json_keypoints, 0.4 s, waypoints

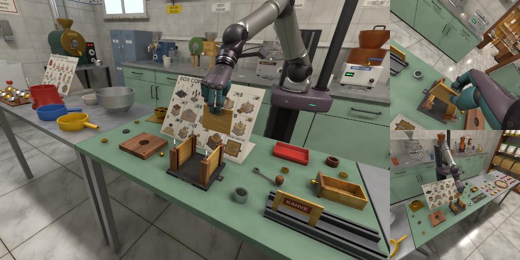R 643 -285 227, 0 0 -100, 98 -18 0, 1, tips 15 38 124, 24 55 125, 6 55 125, -9 40 60, -19 37 57. Base. Camera 1167 -172 419, -84 -30 -45, -35 93 4
{"arm": {"points": [643.1, -284.6, 346.9, 632.7, -282.9, 226.9, 653.7, -286.6, 226.9], "thumb": [15.3, 38.5, 123.8], "index": [23.8, 54.8, 124.8], "middle": [6.1, 54.7, 125.1], "ring": [-9.5, 40.3, 60.2], "little": [-19.4, 36.6, 57.0]}, "base": [0.0, 0.0, 0.000]}

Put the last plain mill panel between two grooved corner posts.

{"arm": {"points": [621.3, -317.1, 345.9, 611.4, -315.5, 225.9, 631.0, -319.1, 225.9], "thumb": [16.3, 50.7, 119.4], "index": [22.6, 49.1, 122.6], "middle": [5.6, 48.0, 121.8], "ring": [-9.6, 40.5, 59.7], "little": [-18.7, 36.9, 56.8]}}
